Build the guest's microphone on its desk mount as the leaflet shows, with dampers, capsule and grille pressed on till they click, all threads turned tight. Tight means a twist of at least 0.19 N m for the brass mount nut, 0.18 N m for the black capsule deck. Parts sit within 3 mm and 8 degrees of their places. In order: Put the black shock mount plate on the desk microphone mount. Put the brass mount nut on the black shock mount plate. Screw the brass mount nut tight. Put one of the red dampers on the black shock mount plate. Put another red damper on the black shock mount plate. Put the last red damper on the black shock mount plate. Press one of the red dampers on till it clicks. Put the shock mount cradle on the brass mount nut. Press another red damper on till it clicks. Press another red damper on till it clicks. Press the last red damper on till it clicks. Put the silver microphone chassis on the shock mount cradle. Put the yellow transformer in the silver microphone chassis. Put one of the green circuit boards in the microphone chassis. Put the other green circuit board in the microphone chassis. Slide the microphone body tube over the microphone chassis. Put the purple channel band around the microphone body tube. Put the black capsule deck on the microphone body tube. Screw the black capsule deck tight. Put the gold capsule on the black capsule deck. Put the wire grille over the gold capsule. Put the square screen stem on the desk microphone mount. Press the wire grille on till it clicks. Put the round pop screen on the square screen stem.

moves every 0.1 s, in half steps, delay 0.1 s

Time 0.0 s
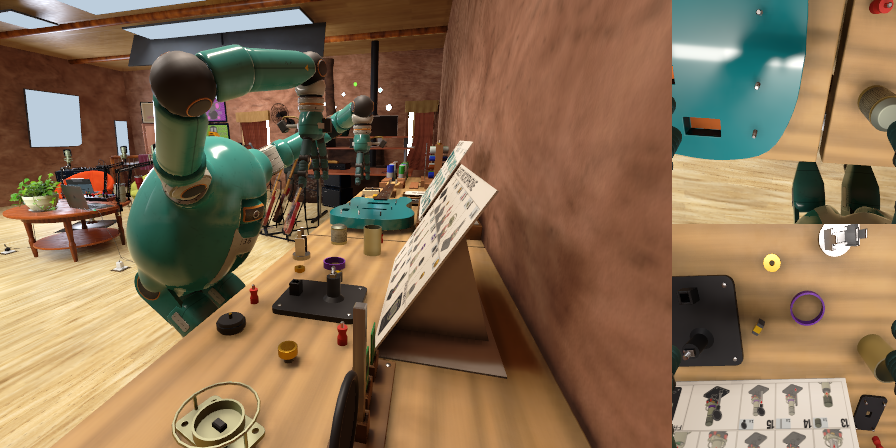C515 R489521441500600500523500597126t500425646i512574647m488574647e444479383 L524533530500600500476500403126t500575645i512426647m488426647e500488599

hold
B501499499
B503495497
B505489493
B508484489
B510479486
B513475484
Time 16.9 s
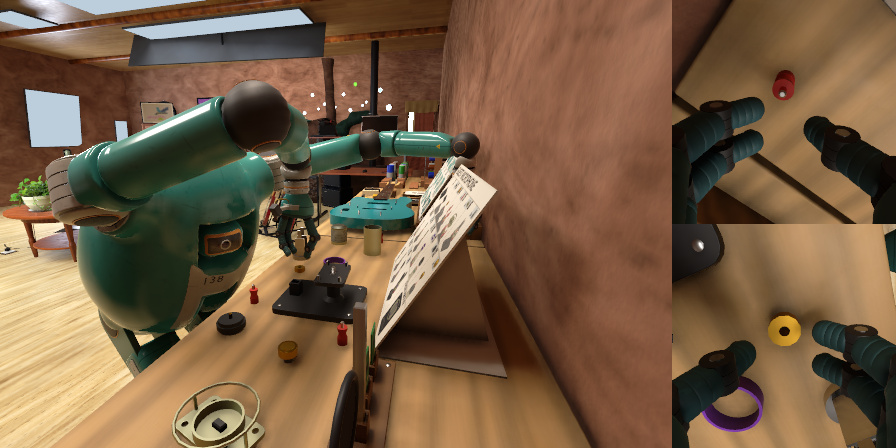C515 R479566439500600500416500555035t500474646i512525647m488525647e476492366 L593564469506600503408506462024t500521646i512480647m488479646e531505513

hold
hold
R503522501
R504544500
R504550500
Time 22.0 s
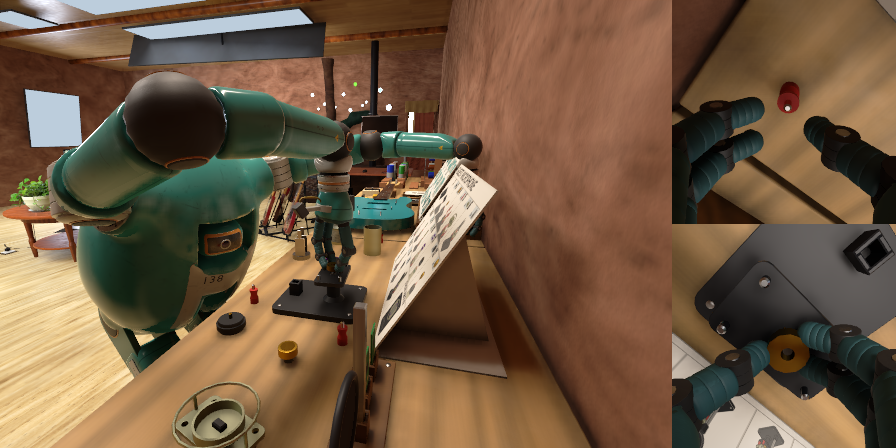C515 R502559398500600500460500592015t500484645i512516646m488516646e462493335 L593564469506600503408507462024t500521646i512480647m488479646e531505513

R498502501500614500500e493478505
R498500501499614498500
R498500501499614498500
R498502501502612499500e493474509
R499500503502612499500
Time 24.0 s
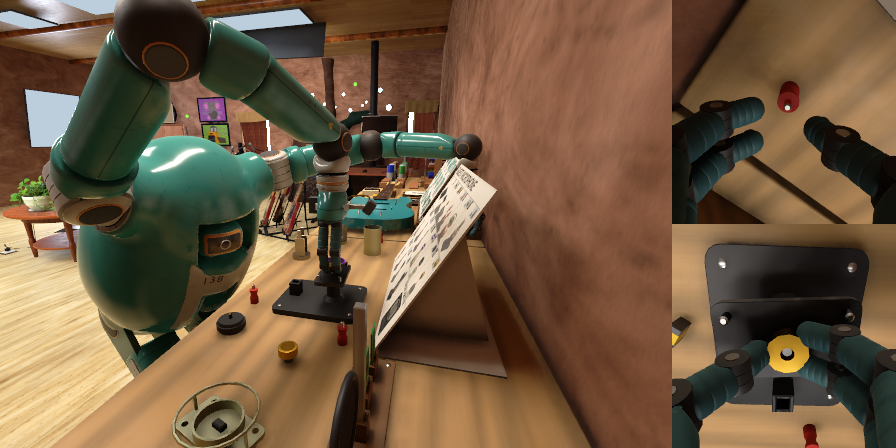C515 R502559399500600499483500402015t500484645i512516646m488516646e456471347 L593564469506600503408507462024t500521646i512480647m488479646e531505513

R502500499500500500500t500510496i500492497m500493497
Rt500499500i500499500m500499500
Rt500498500i500501500m500501500
Rt500498500i500503500m500503500
Rt500497500i500504500m500504500
Rt500497500i500504500
Rm500503500
hold
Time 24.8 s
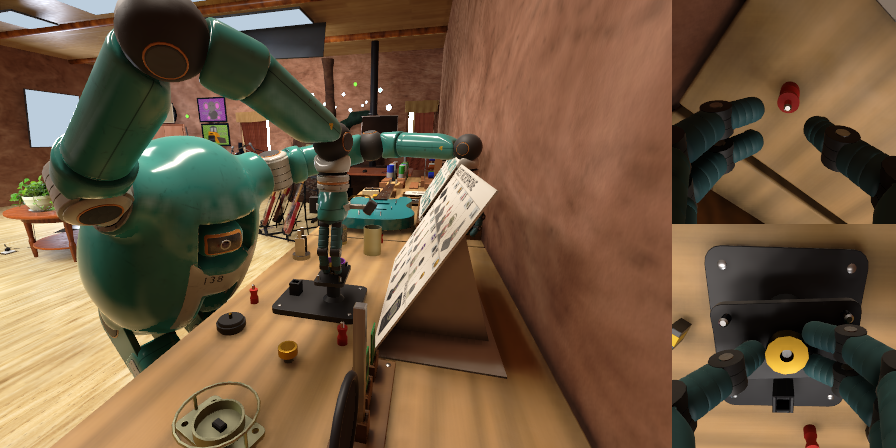C515 R502559399501600499482500402025t500479645i512520646m488520646e456472347 L593564469506600503408507462024t500521646i512480647m488479646e531505513

R498500501500474500500
R498496501500430500500t500499500i500501500e503514486
R499496498501398502500m500501500
R497498499501386502500t500499500e506526480
R497500499500386500500
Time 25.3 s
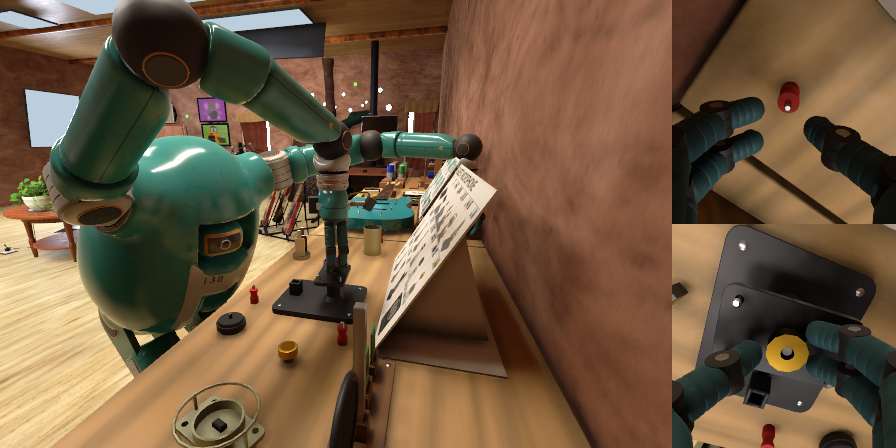C515 R502558399500600500526500403028t500477645i512522646m488522646e457475344 L593564469506600503408507462024t500521646i512480647m488479646e531505513

R500500500500386500500
R499500498500384500500e507530482
R499500498500384500500
R499500498500386500500e504524485
R499502498498386501500
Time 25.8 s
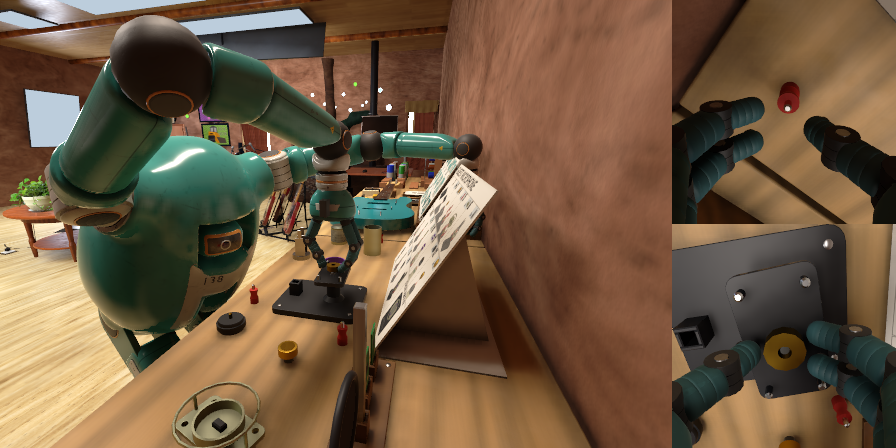C515 R501558399501600500599499485029t500477645i512522646m488522647e459484338 L593564469506600503408507462024t500521646i512480647m488479646e531505513

R500500500498386501500
R500502500501386502500e507524491
R502500499501384502500
R502500499500384500500
R502500499500386500500e507522495
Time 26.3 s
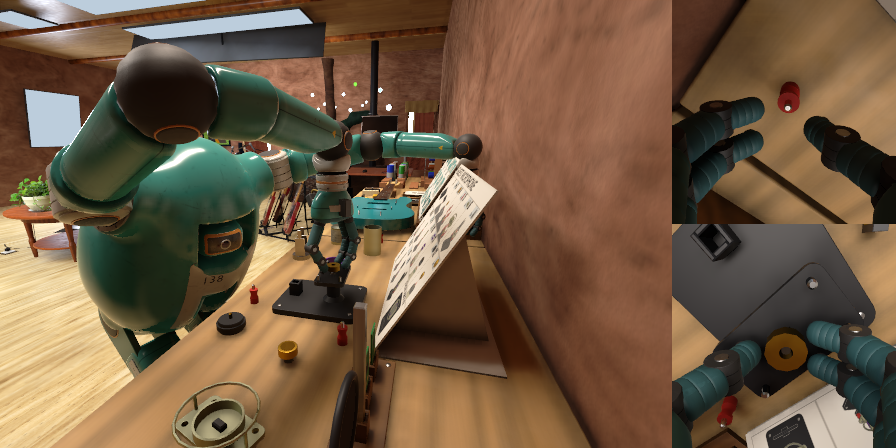C515 R501558398500600500570500572029t500477645i512522646m488522647e461489336 L593564469506600503408507462024t500521646i512480647m488479646e531505513

R502500499500386500500
R503500501500384500500
R502502499498384501500e505518496
R502500499498386501500
R501500502500386500500
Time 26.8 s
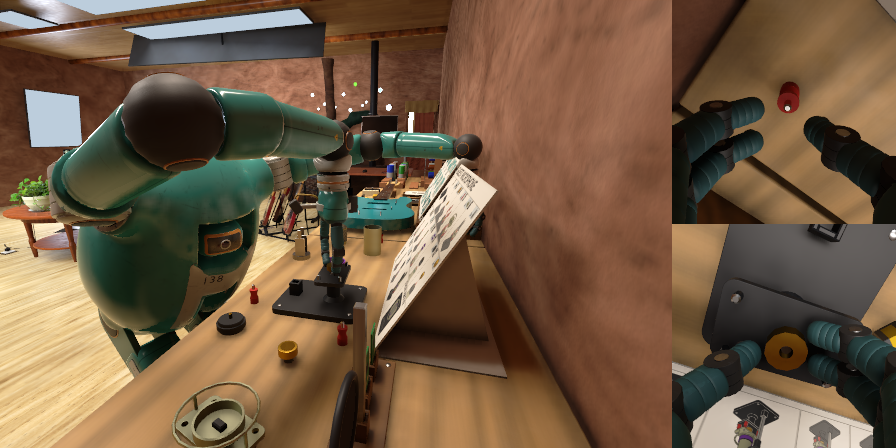C515 R502558398500600500462500592029t500477645i512522646m488522647e463496334 L593564469506600503408507462024t500521646i512480647m488479646e531505513

R501500502501384502500e506520498
R501500502500384500500
R501500502500386500500
R499500503500386500500e504514500
R501500502500408500500t500508500i500492500m500492500
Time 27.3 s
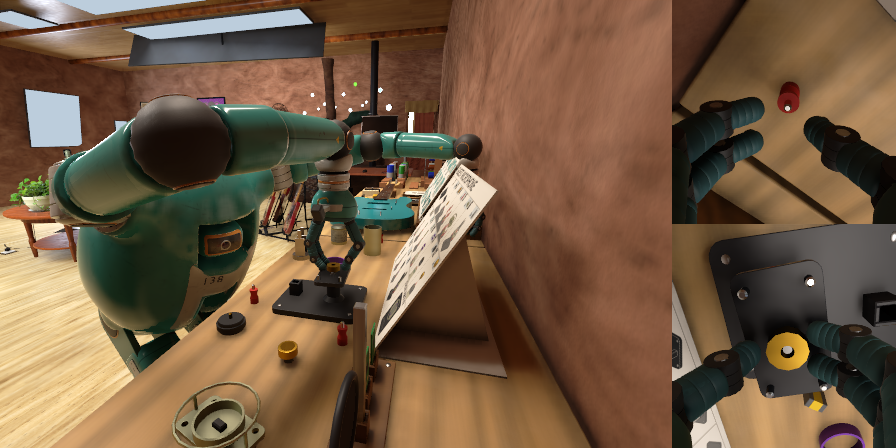C515 R502558399500600500401500513029t500477645i512522646m488522647e464502334 L593564469506600503408507462024t500521646i512480647m488479646e531505513

R501500502500446500500t500502500i500498500m500498500
R500500500500478500500t500509497i500493498m500493498
R500500500t500501500i500499500m500499500
R500500500500498500500t500508497i500493498m500493498
Rt500515494i500487496m500488496
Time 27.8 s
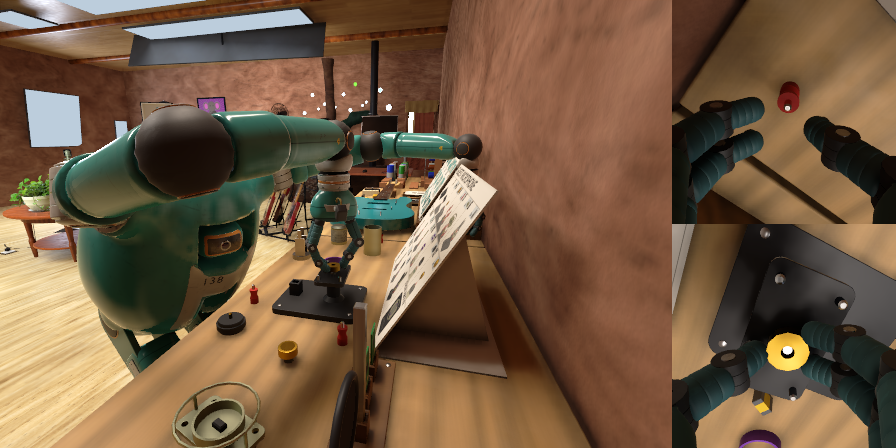C515 R502558399500600500403500477021t500481645i512519647m488518646e464503334 L593564469506600503408507462024t500521646i512480647m488479646e531505513

Rt500521491i500483494m500484494
Rt500517493i500485495m500487495
R500500500500526500500t500513495i500489496m500490497
R501500497500568500500i500488496m500491497
R501500497500600500500e497482503
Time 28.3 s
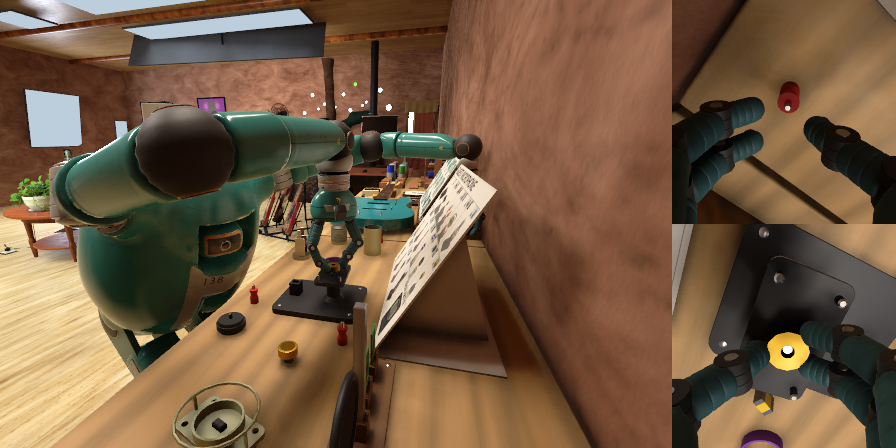C515 R502558399500600500400500490017t500483645i512518646m488516646e464502334 L593564469506600503408507462024t500521646i512480647m488479646e531505513

R499500498500610500500
R499500498500612500500e494478502
R499500498500612500500
R497500499499612498500
R497500499499610498500e493476503
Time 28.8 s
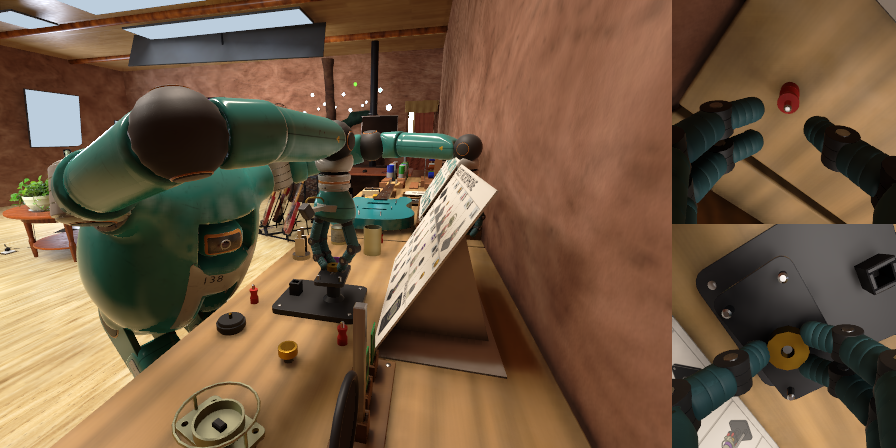C515 R502558398500600500431500572017t500483645i512518646m488517646e463498334 L593564469506600503408507462024t500521646i512480647m488479646e531505513

R497500499500610500500
R498500501500612500500
R498500501500612500500e493476505
R498500501500612500500
R498500501500612500500
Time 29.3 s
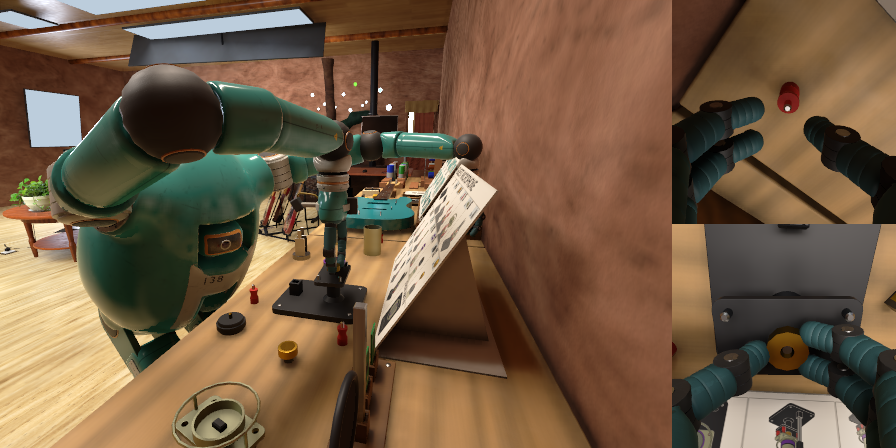C515 R502558398500600500535500594017t500483645i512518646m488516646e461491335 L593564469506600503408507462024t500521646i512480647m488479646e531505513

R499500503500610500500e494478507
R499500503499610498500
R499500503499612498500t500514494m500490496e494474511
R499500503502612499500
R501500502502612499500t500513495m500491497e494476511
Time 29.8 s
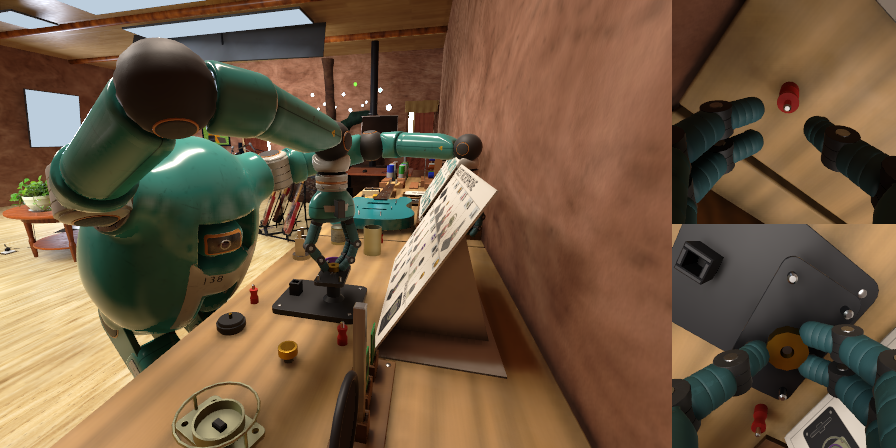C515 R501558398500600500598500519017t500483645i512518646m488516646e460485338 L593564469506600503408507462024t500521646i512480647m488479646e531505513

R502500504500612500500t500515493i500487495m500489496
R502500504500610500500t500514494i500488495m500490496e495470519
R503500501500612500500
R503500501499612498500t500516493i500486495m500489496
R503500501499612498500t500519492i500485494m500487495e494472520
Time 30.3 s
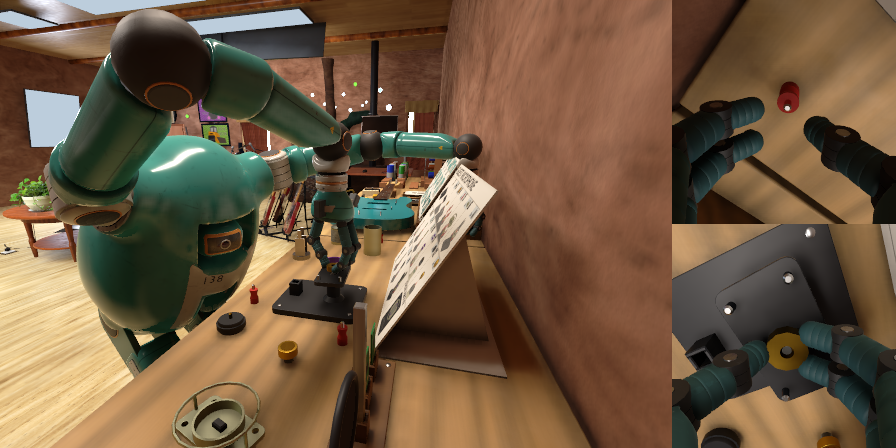C515 R501558399500600500567500426017t500482645i512517646m488516646e458478342 L593564469506600503408507462024t500521646i512480647m488479646e531505513

R504500500500610500500t500520491i500484494
R504498500500610500500e491468526
R504498498500612500500
R504500498499588498500
R504498498499544498500
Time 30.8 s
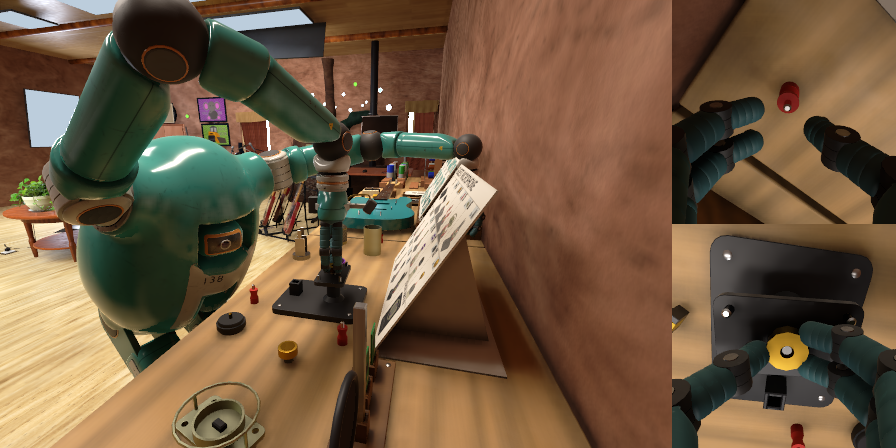C515 R501559399500600500474500403017t500483645i512517646m488516646e456471347 L593564469506600503408507462024t500521646i512480647m488479646e531505513

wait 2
Rt500515494i500488496m500490497
Rt500505498i500496499m500497499
Rt500499500i500501500m500501500
Rt500498500i500502500m500502500
Rt500497500i500503500m500503500
hold
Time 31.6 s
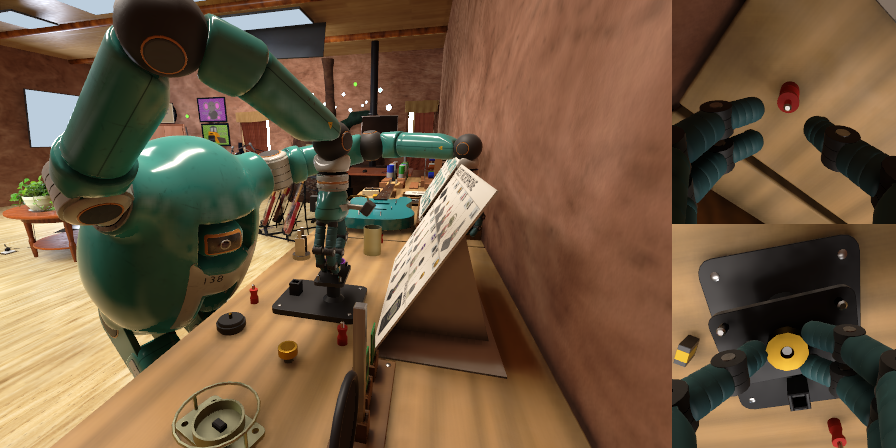C515 R502558399501600500463500407021t500481645i512519647m488518646e456470348 L593564469506600503408507462024t500521646i512480647m488479646e531505513

hold
Rt500499500m500501500
R498502501501492502500t500498500i500501500m500502500
R498500501501452502500
R498500501500408500500i500501500m500502500e505520482
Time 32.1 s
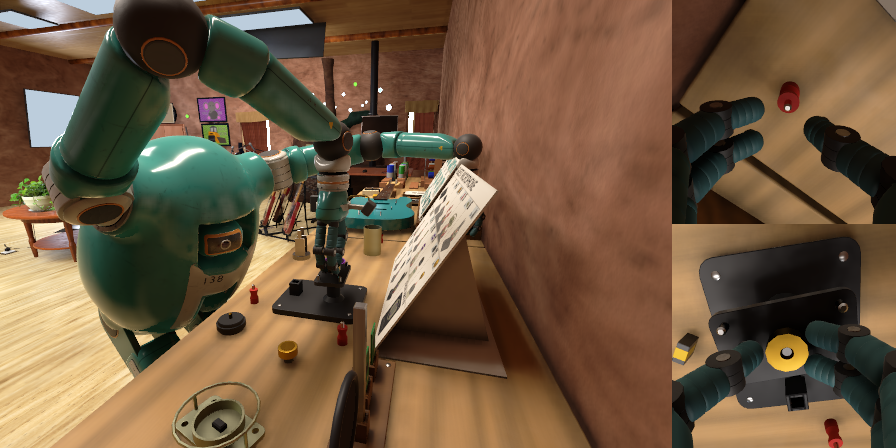C515 R502558399500600500477500403027t500478645i512522647m488521646e456472346 L593564469506600503408507462024t500521646i512480647m488479646e531505513

R497500499500386500500
R497500499500380500500t500499501
R497500499500380500500e508530479
R499500498500382500500
R500500500500382500500
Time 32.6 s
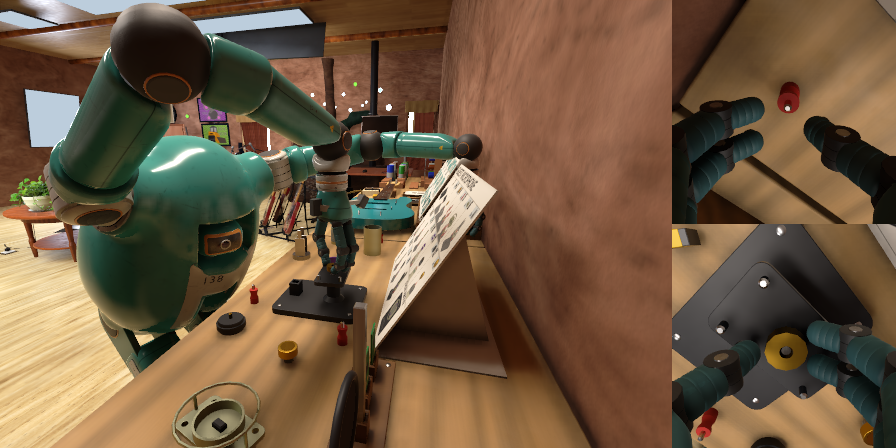C515 R501558399501600500575499434029t500476646i512522647m488522646e458479341 L593564469506600503408507462024t500521646i512480647m488479646e531505513

R499502498498382501500e507528486
R499502498498380501500
R499500498500380500500e506524489
R499500498501380502500
R502500499501382502500
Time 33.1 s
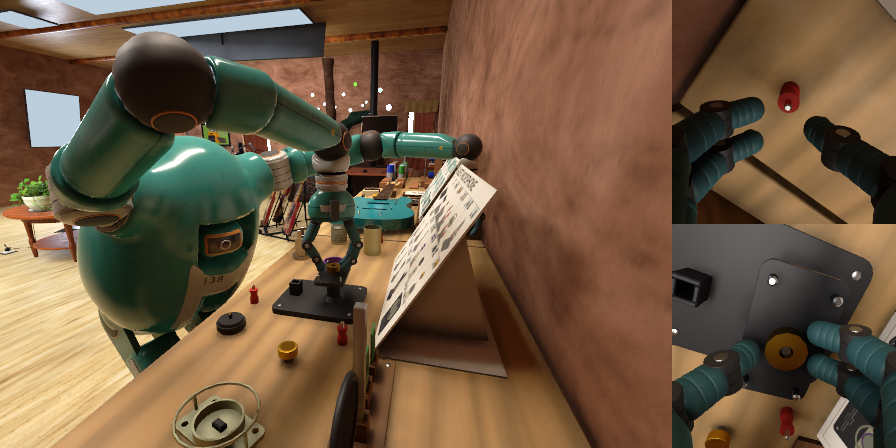C515 R501558398501600500597499526029t500476646i512522647m488522646e460485337 L593564469506600503408507462024t500521646i512480647m488479646e531505513

R502502499500382500500e506522493
R502500499500382500500
R502498499500380500500
R502500499500380500500e506524493
R502502499500382500500
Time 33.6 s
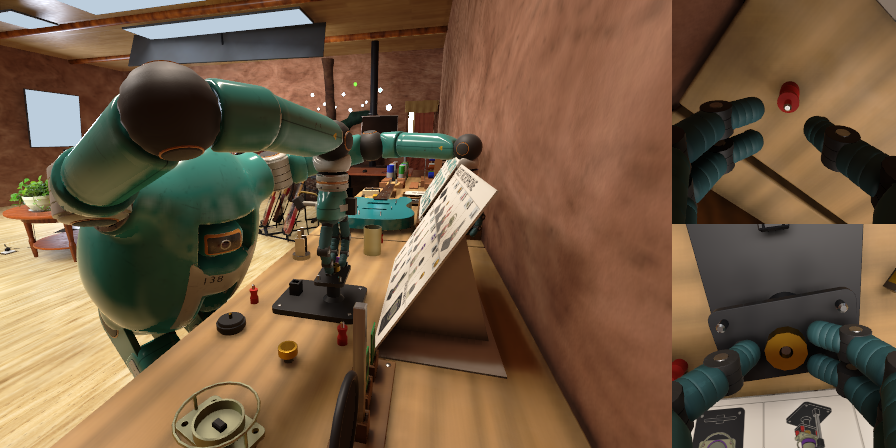C515 R502558398501600500511500599029t500476646i512522647m488522646e462494334 L593564469506600503408507462024t500521646i512480647m488479646e531505513

R501500502498382501500
R501500502498382501500e506516499
R503500503500380500500
R501500502501380502500
R501502502500382500500e506520499
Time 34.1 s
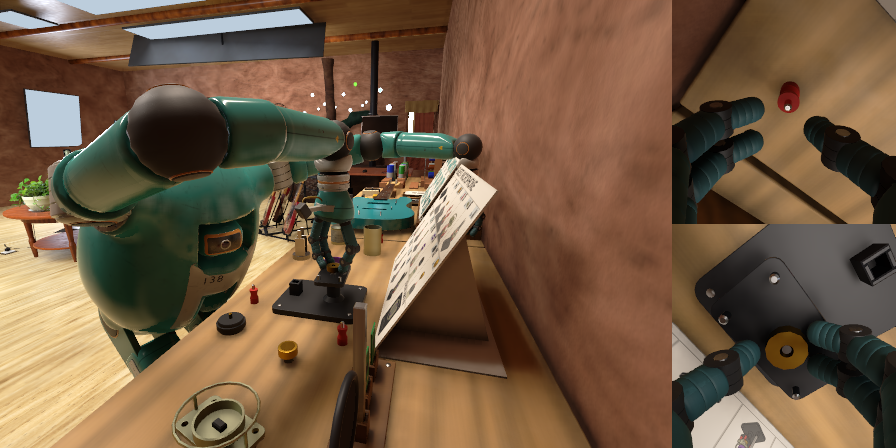C515 R502558398500600500417500555029t500476646i512522647m488522646e464500334 L593564469506600503408507462024t500521646i512480647m488479646e531505513

R501500502500382500500
R501500502500388500500t500505500i500496500m500497501
R500500500500424500500t500506500i500490500m500490500e503506503
R500500500500464500500t500506500i500495500m500490500
R500498500500488500500t500506500i500494500m500498500
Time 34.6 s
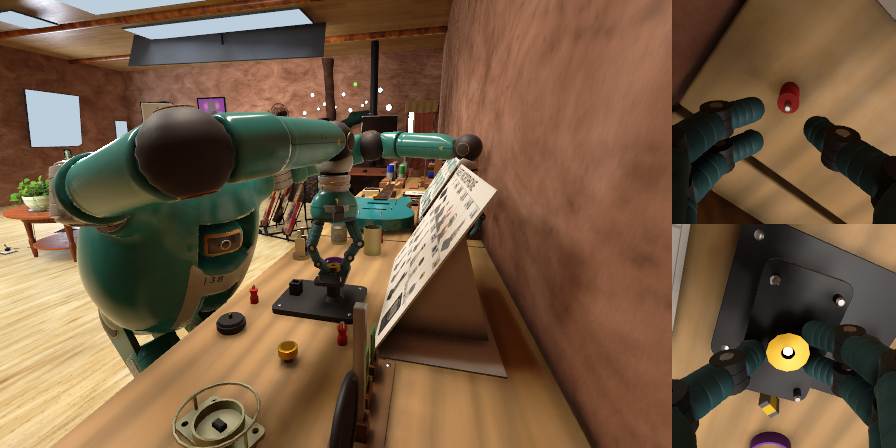C515 R502558399500600500402500482021t500480646i512518647m488518647e465503334 L593564469506600503408507462024t500521646i512480647m488479646e531505513

Rt500505498i500496498m500497498
Rt500513494i500490496m500491496
Rt500520490i500484493m500483493
Rt500515493i500487495m500486495
R500498500500506500500t500514494
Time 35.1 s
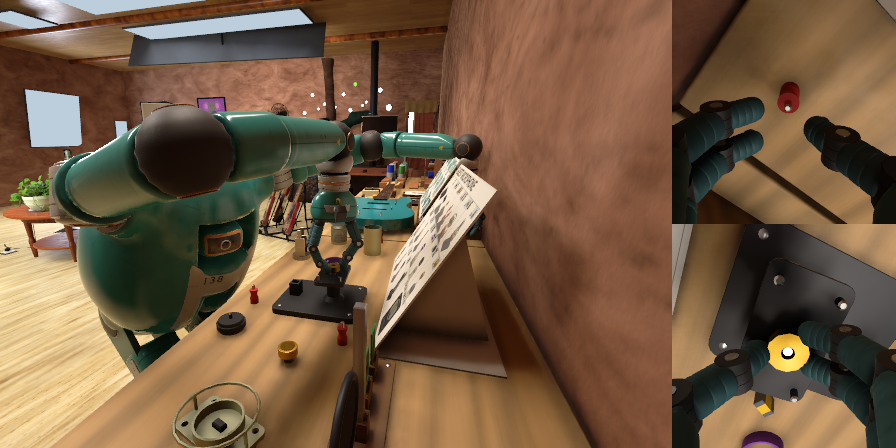C515 R502558399500600500402500479017t500483645i512516646m488517647e464502334 L593564469506600503408507462024t500521646i512480647m488479646e531505513

R500498500500544500500
R500498500499586498500i500488496
R500498500499608498500e496484502
R499500498500612500500
R499498498500612500500e494480501
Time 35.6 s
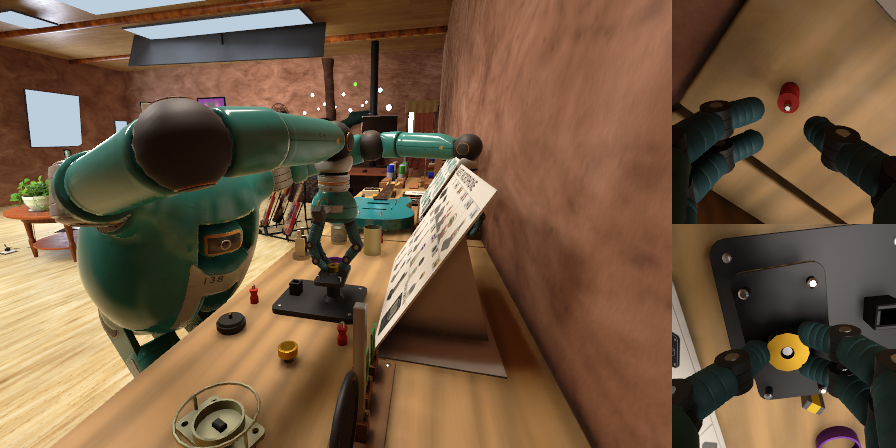C515 R502558398500600500408500540016t500483645i512516646m488517646e464501334 L593564469506600503408507462024t500521646i512480647m488479646e531505513

R499498498500610500500
R498498501500610500500e493474503
R498498501500612500500
R498500501499612498500
R498498501499610498500e493476503
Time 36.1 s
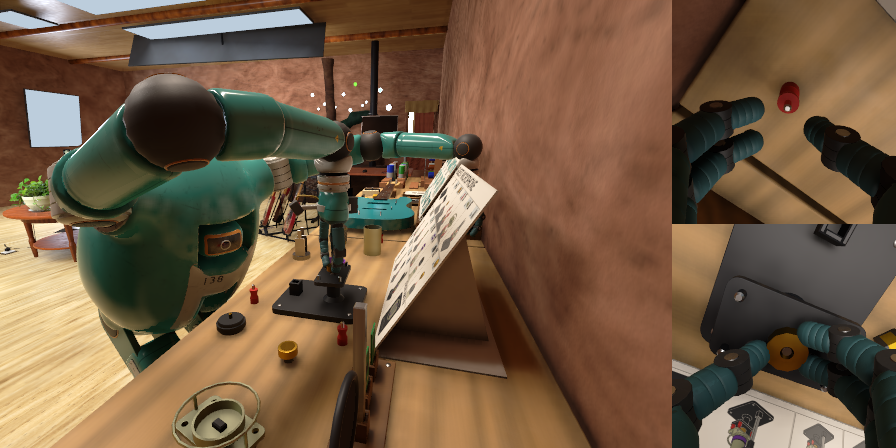C515 R502559398500600500496500600016t500483645i512516646m488516646e462495335 L593564469506600503408507462024t500521646i512480647m488479646e531505513

R498498501500610500500t500515494
R498498501500612500500t500514494i500489496m500489496
R498498501500612500500e494478507
R498498501499612498500
R499498503499612498500e493474509
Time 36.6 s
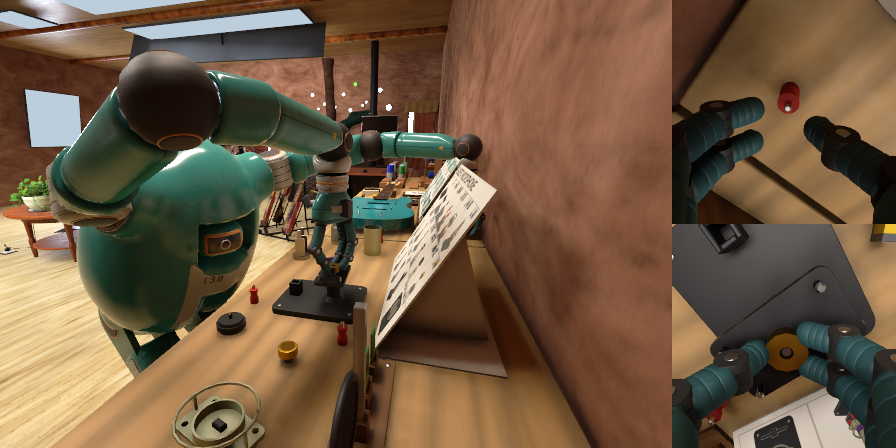C515 R501559398500600500577500564016t500483645i512516646m488516646e461490336 L593564469506600503408507462024t500521646i512480647m488479646e531505513

R501500502500610500500
R501498502502610499500e495474513
R501498502500612500500
R501498502500612500500e493472514
R501498502499612498500
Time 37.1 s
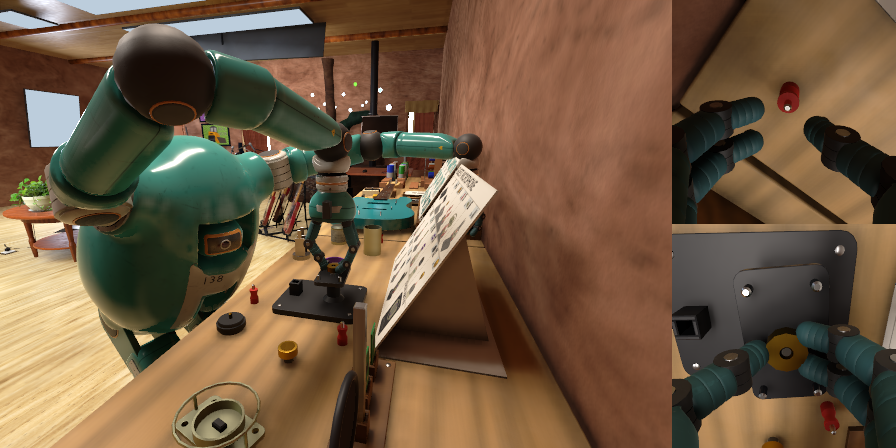C515 R501559399500600500594500467016t500483645i512515646m488516646e460483339 L593564469506600503408507462024t500521646i512480647m488479646e531505513

R501498502499610498500e492470517
R503498501500610500500t500516494
R503498501500612500500i500489496e492470521
R503498501499612498500t500514494
R502498499499612498500t500515494m500488496
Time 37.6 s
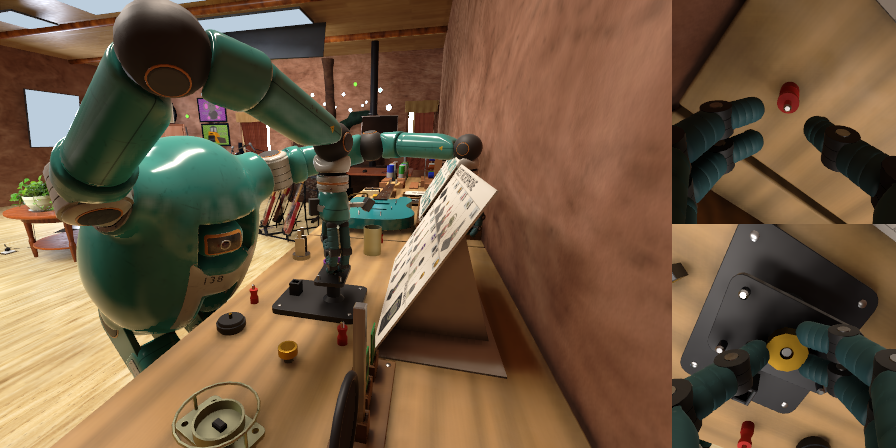C515 R501559399500600499511499401016t500483645i512515646m488516646e457475345 L593564469506600503408507462024t500521646i512480647m488479646e531505513

R502498499500604500500t500516493i500488495m500487495e492472521
R502498499500566500500
hold
Rt500517493i500487495
R502498499500500500500
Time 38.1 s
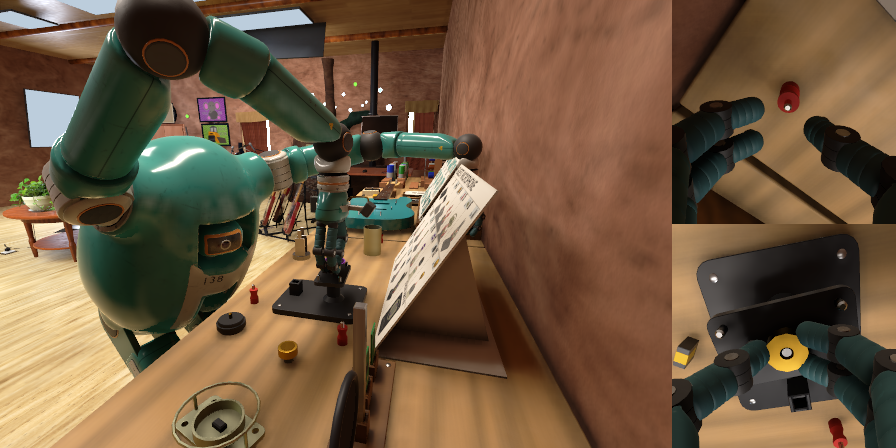C515 R502559399500600500462500407016t500483645i512515646m488516646e456471348 L593564469506600503408507462024t500521646i512480647m488479646e531505513

Rt500513494i500490496m500490496
Rt500504499i500497499m500496499
Rt500499500i500501500m500501500
Rt500498500i500502500m500502500
Rt500497500i500503500m500503500
R500500500t500496500i500504500m500503500
Rm500503500
hold
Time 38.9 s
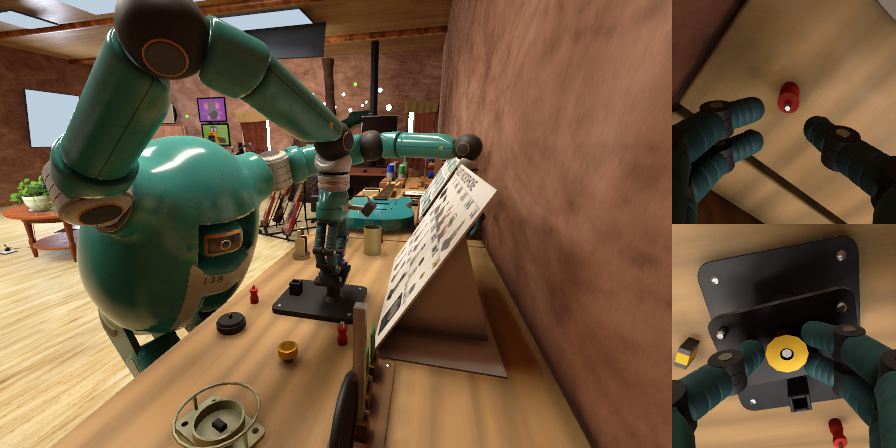C515 R502559399500600500462500407026t500478646i512520647m488521647e456471348 L593564469506600503408507462024t500521646i512480647m488479646e531505513

Ri500502500
hold
R500500500500492500500
R498500501500452500500i500501500
R497500499500408500500e506524480
R497500499500386500500t500499500
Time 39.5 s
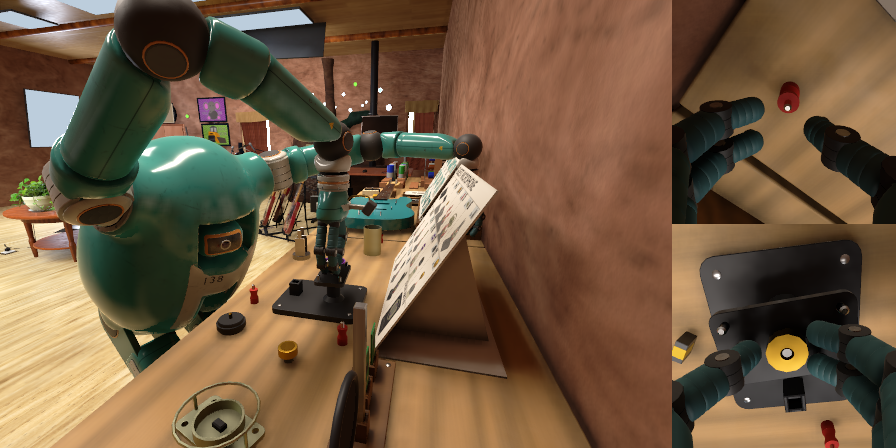C515 R502558399500600500476500403028t500477646i512522647m488522647e457472346 L593564469506600503408507462024t500521646i512480647m488479646e531505513

R498500501500382500500e508530479
R500500500501380502500
R499500498501380502500e507528482
R499500498500382500500
R497500499500382500500
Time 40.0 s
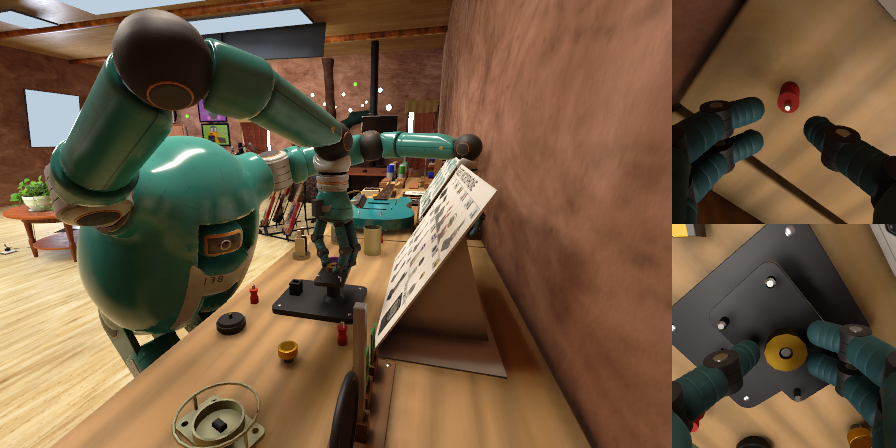C515 R501558399500600500574500433029t500476646i512522647m488522647e459480340 L593564469506600503408507462024t500521646i512480647m488479646e531505513

R499502498500380500500e507528486
R501502497500380500500
R499500498500382500500
R501500497498382501500e504522489
R502500499498380501500
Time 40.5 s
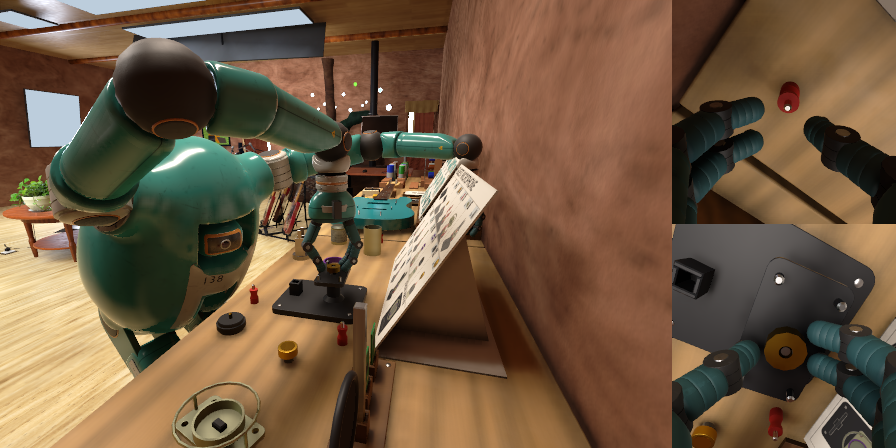C515 R501558398501600500590499545029t500476646i512522647m488522647e461489336 L593564469506600503408507462024t500521646i512480647m488479646e531505513

R503500501500380500500
R502500499501380502500e506524493
R502500499500382500500
R501500502500382500500e506518498
R501500502500380500500
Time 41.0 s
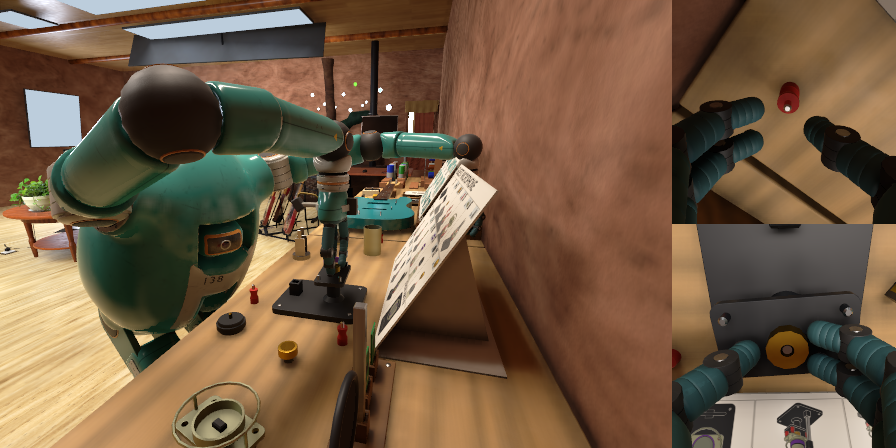C515 R502558398501600500501500600029t500476646i512522647m488522647e462495334 L593564469506600503408507462024t500521646i512480647m488479646e531505513

R502502499498380501500
R503502501498380501500e506516499
R501500502500382500500
R501498502500382500500
R501500502501380502500e507520501
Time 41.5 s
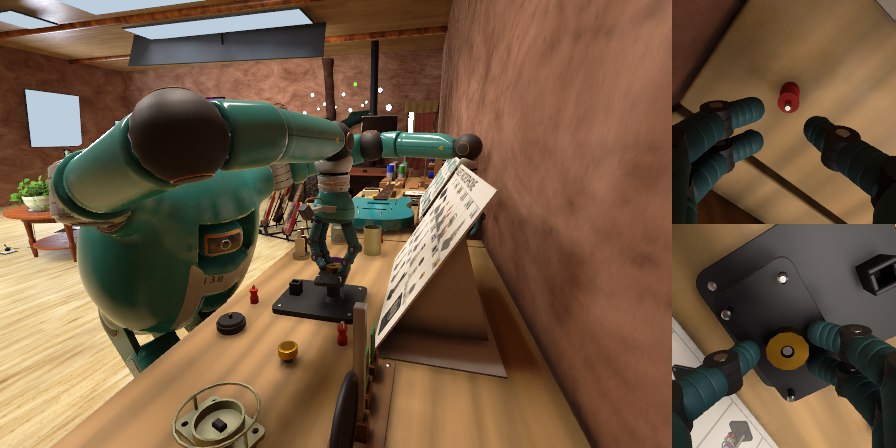C515 R502558398501600500417500556029t500476646i512522647m488522647e463499334 L593564469506600503408507462024t500521646i512480647m488479646e531505513

R501500502500388500500t500504500i500495500m500495500
R501502502500424500500t500511500i500490500m500494500
R501500502500464500500t500508500i500495500m500494500
R500500500500488500500i500499500m500494500
R500500500t500504498i500495498m500495498
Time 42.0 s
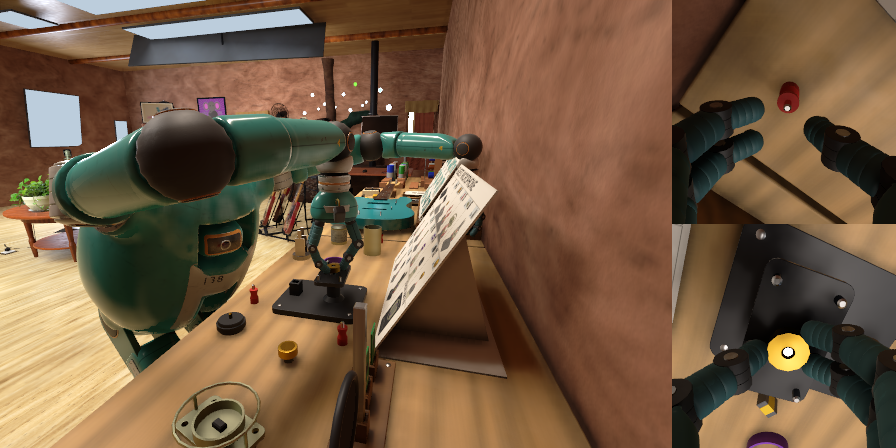C515 R502558399500600500402500480019t500483646i512519648m488518647e465504334 L593564469506600503408507462024t500521646i512480647m488479646e531505513

Rt500511495i500488496m500490496
Rt500516493i500485495m500488495
hold
R500500500500508500500m500488495
R500498500500544500500e496484502
R500498500500586500500
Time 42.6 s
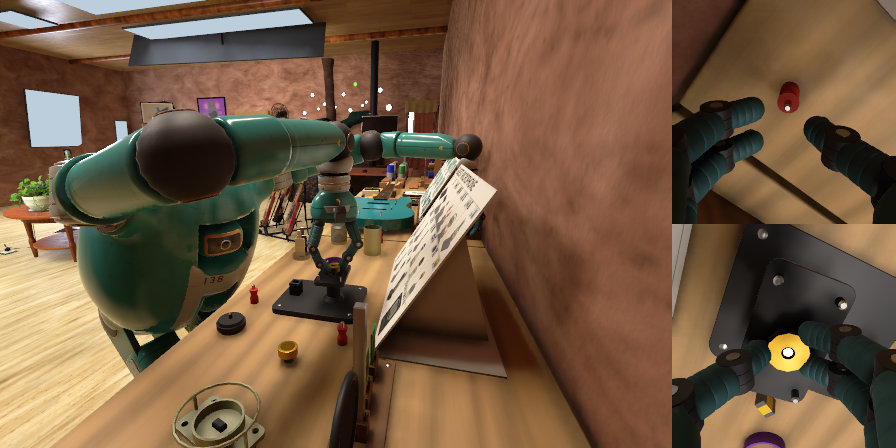C515 R502559399500600500401500485016t500484645i512517647m488516647e464502334 L593564469506600503408507462024t500521646i512480647m488479646e531505513

R499498498499606498500
R499498498500610500500t500516493m500488496
R500500500500612500500t500515494e494478502
R500500500500612500500
R498498501499610498500t500516493
